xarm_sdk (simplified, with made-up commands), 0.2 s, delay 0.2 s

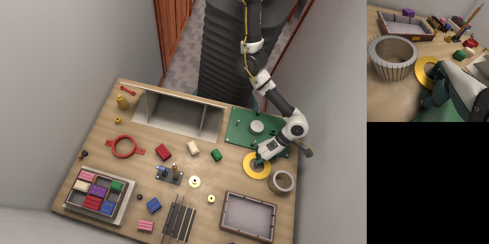R 400 -507 -4, 17 -11 -98, -55 -84 0, 26, tips 16 18 106, 16 76 107, 6 44 74, -10 40 66, -22 39 60. Base. Camera 261 -930 953, -26 36 -90, 82 58 -1
arm.set_servo_cartesian([400.2, -507.4, -3.7, 179.9, -11.5, -33.2])
arm.set_gripper_position(234)
arm.move_thumb(16.5, 18.4, 106.4)
arm.move_index(16.2, 76.1, 107.3)
arm.move_middle(6.2, 43.7, 74.4)
arm.move_ring(-10.0, 40.3, 66.4)
arm.move_little(-21.6, 39.2, 59.9)
base.move(0.0, 0.0, 0.0)

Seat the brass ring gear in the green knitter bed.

arm.set_servo_cartesian([399.5, -506.6, -5.3, 179.9, -11.5, -33.2])
arm.set_gripper_position(181)
arm.move_thumb(16.5, 22.5, 106.4)
arm.move_index(16.2, 71.1, 107.3)
arm.move_middle(6.2, 43.7, 74.7)
arm.move_ring(-10.0, 40.3, 66.5)
arm.move_little(-21.4, 39.2, 60.0)
base.move(-0.2, 0.1, 0.0)
